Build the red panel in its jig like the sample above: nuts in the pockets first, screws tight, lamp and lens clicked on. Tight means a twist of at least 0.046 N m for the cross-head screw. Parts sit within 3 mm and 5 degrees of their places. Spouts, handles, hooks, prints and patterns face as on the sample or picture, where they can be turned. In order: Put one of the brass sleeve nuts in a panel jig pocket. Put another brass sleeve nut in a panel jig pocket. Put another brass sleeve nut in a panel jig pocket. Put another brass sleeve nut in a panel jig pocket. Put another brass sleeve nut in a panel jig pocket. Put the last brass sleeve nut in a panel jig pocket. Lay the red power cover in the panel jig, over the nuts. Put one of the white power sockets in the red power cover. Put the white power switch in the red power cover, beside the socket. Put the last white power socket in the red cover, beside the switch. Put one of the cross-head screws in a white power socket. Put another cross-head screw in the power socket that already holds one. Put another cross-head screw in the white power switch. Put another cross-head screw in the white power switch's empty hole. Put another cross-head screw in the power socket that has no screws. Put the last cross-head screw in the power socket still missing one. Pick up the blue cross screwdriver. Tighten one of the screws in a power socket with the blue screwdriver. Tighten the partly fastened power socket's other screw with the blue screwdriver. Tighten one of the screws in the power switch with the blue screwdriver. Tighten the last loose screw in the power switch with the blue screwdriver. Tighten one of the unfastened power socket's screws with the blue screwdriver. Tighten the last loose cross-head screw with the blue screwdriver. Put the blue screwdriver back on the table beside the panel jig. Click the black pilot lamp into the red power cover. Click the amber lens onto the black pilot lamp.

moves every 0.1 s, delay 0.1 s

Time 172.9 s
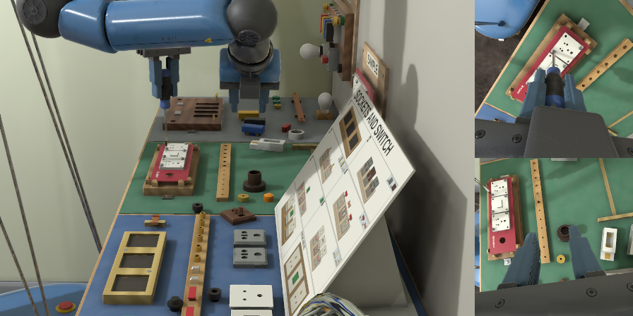C520 R507588551499574567600500502037e430543530 L466596595500600500587500548022e402548641

hold
L500500500
L500503500
L500506500500505500500
L500504500500526500500
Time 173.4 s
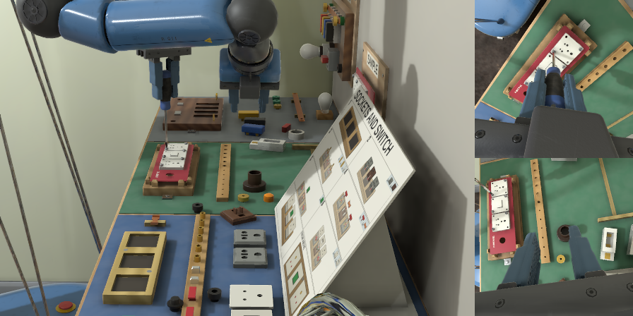C520 R507588551499574567600500502037e430543530 L466597595500600500587500549022e402548641

L500502500500547500500
L500502500500556500500
L500502500500559500500
L501502500500559500500
L501502500500559500500
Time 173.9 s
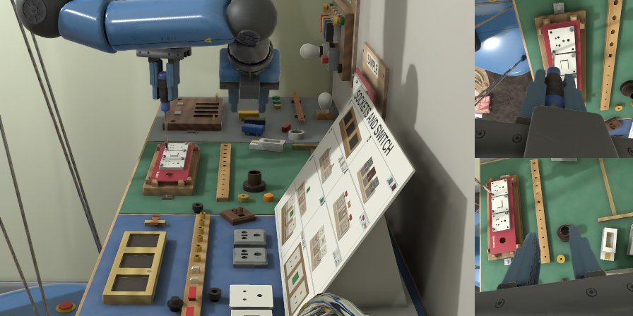C520 R507588551499574567600500502037e430543530 L466597595500600500591500460022e402548641

L500502500500559500500
L500502500500559500500
L500502500500559500500
L500502500500559500500
L500502500500559500500
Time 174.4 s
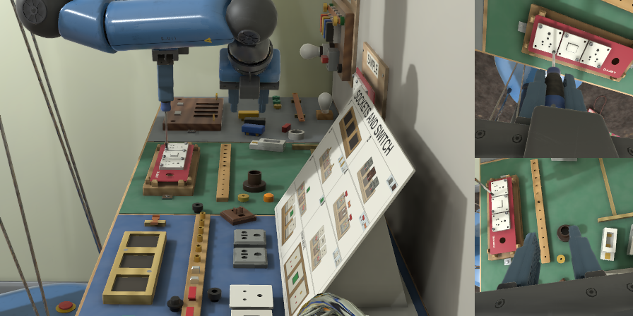C520 R507588551499574567600500502037e430543530 L467597594500600500504500400022e402548641

L500502499500559500500
L499502499500558500500
L499502500500558500500
L499502500500559500500
L499502500500559500500
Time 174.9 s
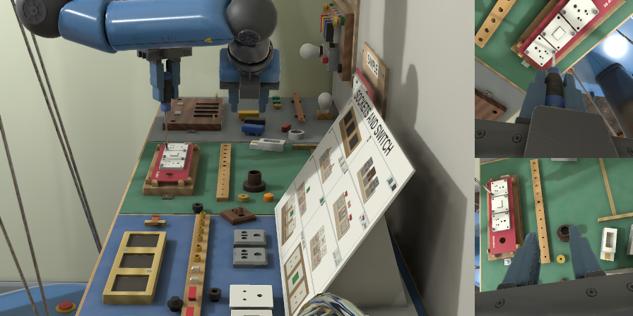C520 R507588551499574567600500502037e430543530 L467597594500600500412500453022e403548641

L499502500500559500500
L499502501500559500500
L499502501499559500500
L499502501500559500500
L499502501500559500500
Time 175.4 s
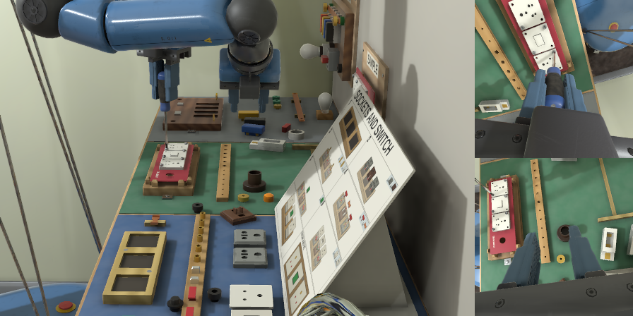C520 R507588551499574567600500502037e430543530 L466597594500600500419500559022e402548641

L499502501500555500500
L500501500500533500500
L500499500500506500500
L500496500500477500500
L500493500500455500500
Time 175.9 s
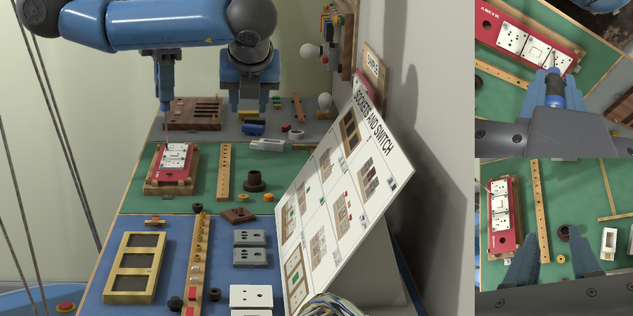C520 R507588551499574567600500502037e430543530 L466597594500600500461500592022e402549641

L500494499500445500500
L500498500500442500500
L500500500500442500500
L500500500500442500500
L500500500500442500500
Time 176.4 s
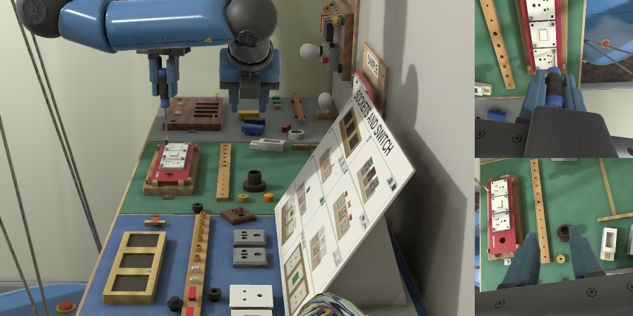C520 R507588551499574567600500502037e430543530 L466595594500600500401500511022e402548641

L501500500500442500500
L501500500500442500500
L500500500500441500500
L500500501500441500500
L500500501500442500500
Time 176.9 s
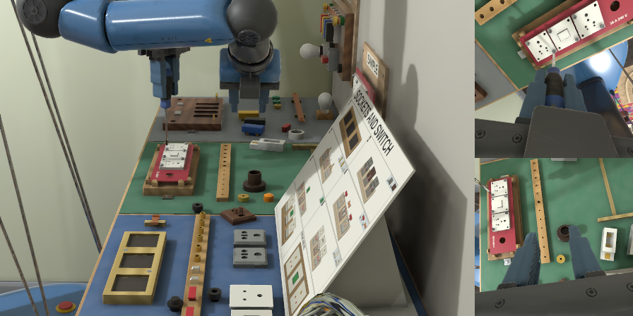C520 R507588551499574567600500502037e430543530 L467595594500600500447500415022e403548641

L500500501499442500500
L500500500499442500500
L500499500500441500500
L500499500500441500500
L499500501500442500500
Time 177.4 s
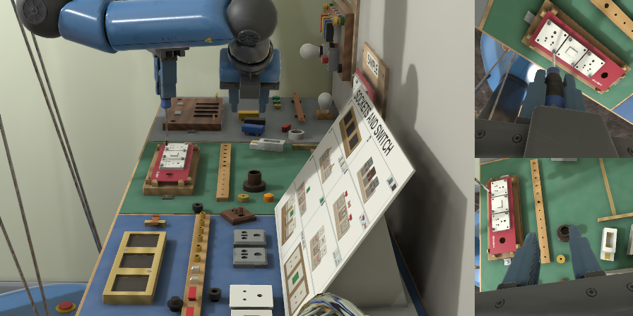C520 R507588551499574567600500502037e430543530 L467595595500600500554500416022e403548641

L499500501500442500500
L499500500500442500500
L499500500500442500500
L499500500500442500500
L500500500500446500500
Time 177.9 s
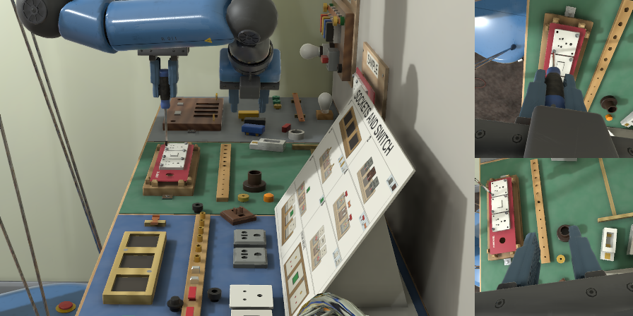C520 R507588551499574567600500502037e430543530 L466596595500600500599500511022e402548641

L500500500500466500500
L500499500500488500500
hold
hold
L500504500500501500500
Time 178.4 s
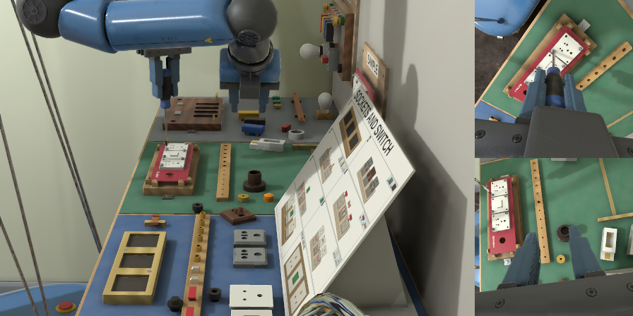C520 R507588551499574567600500502037e430543530 L466596595500600500587500550022e402548641

L500507500500506500500
L500504500500526500500
L500502500500547500500
L500502500500556500500
L501502500500559500500
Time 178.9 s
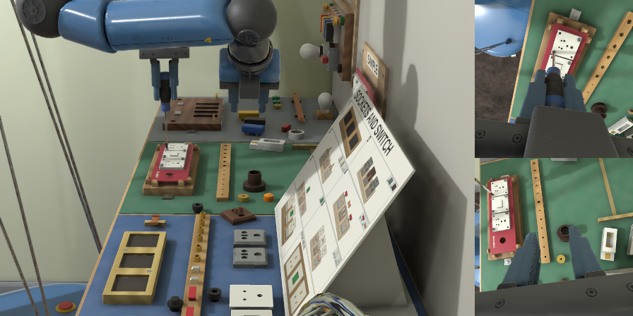C520 R507588551499574567600500502037e430543530 L466597595500600500600500503022e402548641

L501502500500559500500
L500502500500559500500
L500502500500559500500
L500502500500559500500
L500502500500559500500
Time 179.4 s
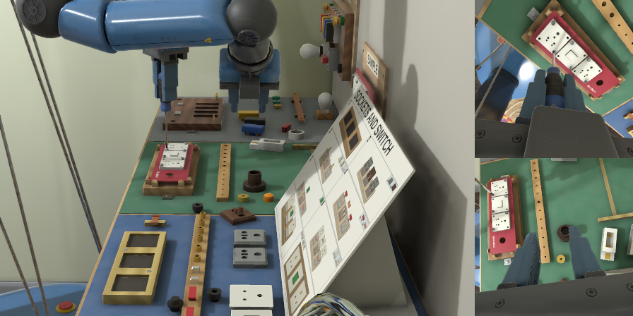C520 R507588551499574567600500502037e430543530 L467597594500600500547500412022e402548641

L500502500500559500500
L500502499500558500500
L499502499500558500500
L499502500500559500500
L499502500499559500500
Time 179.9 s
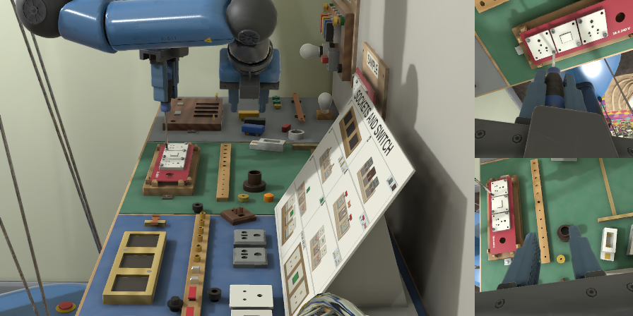C520 R507588551499574567600500502037e430543530 L467597594500600500441500419022e403548641

L499502500499559500500
L499502500500559500500
L499502500500559500500
L499502500500559500500
L499502501500559500500
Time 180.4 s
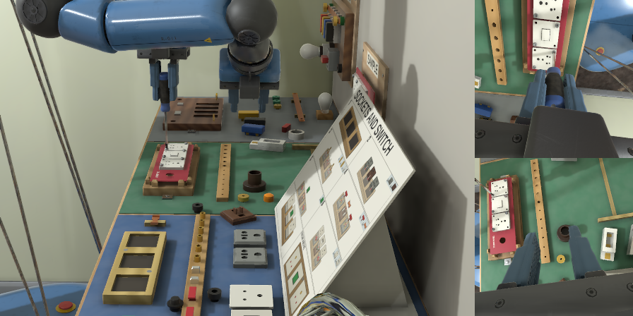C520 R507588551499574567600500502037e430543530 L466597594500600500402500517022e403548641

L499502501500559500500
L499502501500559500500
L499502501500555500500
L500501501500533500500
L500499501500506500500
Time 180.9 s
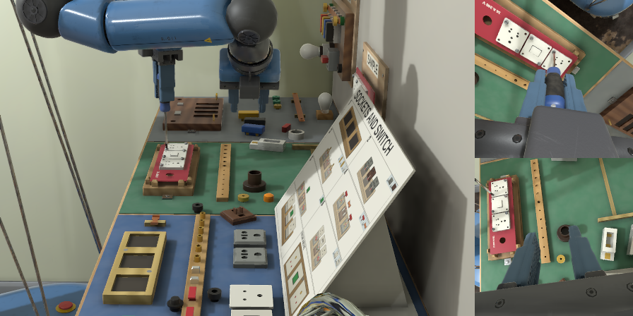C520 R507588551499574567600500502037e430543530 L466597594500600500465500594022e402548641

L500496500500477500500
L500493499500455500500
L500494499500445500500
L500498500500443500500
L500500500500442500500
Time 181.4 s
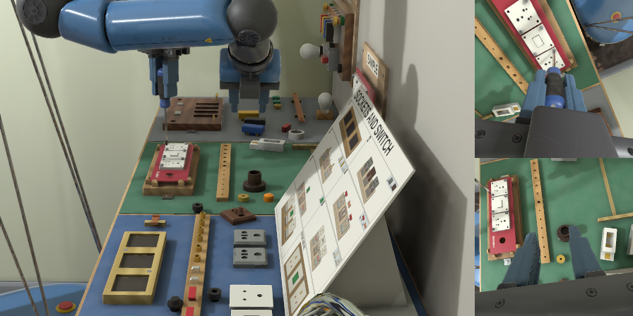C520 R507588551499574567600500502037e430543530 L466595594500600500415500553022e402548641

L500500500500442500500
L501500500500442500500
L501500500500441500500
L500500500500441500500
L500500500499442500500
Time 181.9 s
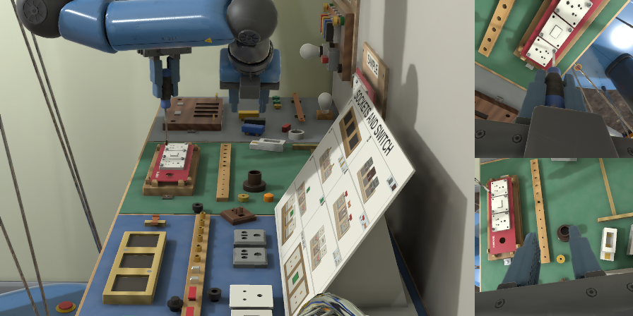C520 R508588551499574567600500502037e430543530 L466596594500600500416500446022e403548641

L500500500499442500500
L500500501500442500500
L500500501500442500500
L500500500500442500500
L500499500500441500500
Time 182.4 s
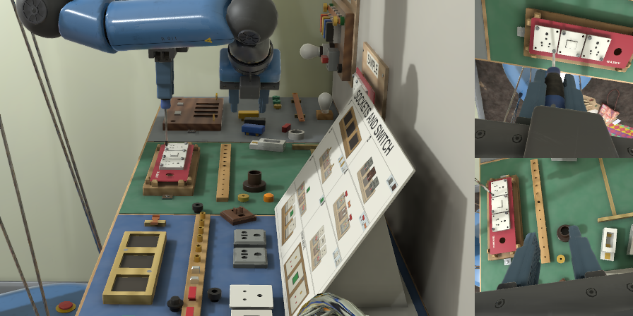C520 R507588551499574567600500502037e430543530 L467596594500600500511500401022e402548641

L500499501500441500500
L500500501500442500500
L499500501500442500500
L499500500500442500500
L499500500500442500500
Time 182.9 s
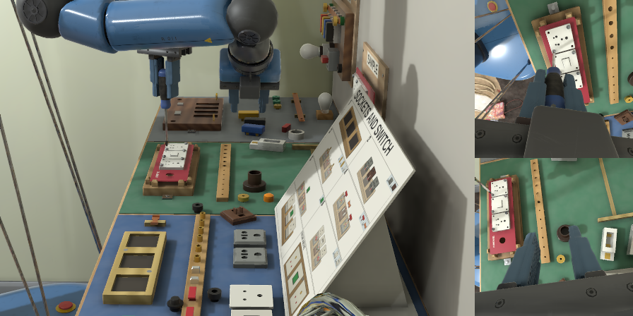C520 R507588551499574567600500502037e430543530 L466596595500600500594500467022e402548641

L500500500500442500500
L500500500500445499500
L499500500500466499500
L499499500500489500500
L500499500
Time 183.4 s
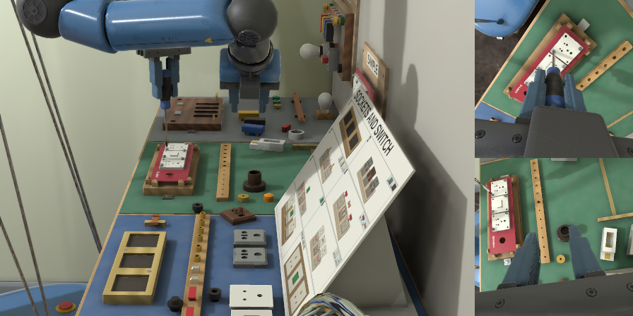C520 R508588551499574567600500502037e430543530 L466596595500600500587499550022e402549641

hold
L500501500
L500503500
L500506500500505500500
L500504500500526500500
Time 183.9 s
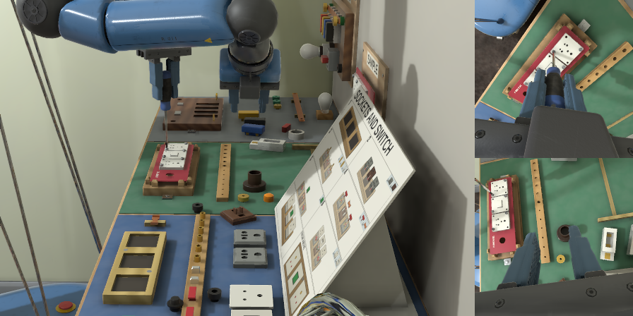C520 R507588551499574567600500502037e430543530 L466597595500600500587500549022e402548641

L500502500500547500500
L501502500500557500500
L501502500500559500500
L501502500500558500500
L500502500500559500500
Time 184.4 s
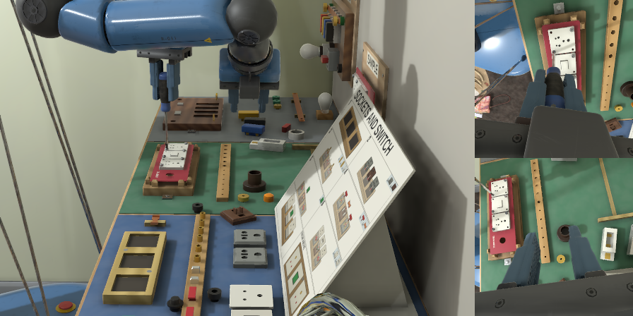C520 R507588551499574567600500502037e430543530 L467597595500600500592500460022e402548641

L500502500500559500500
L500502500500559500500
L500502500500559500500
L500502500500559500500
L500502500500559500500
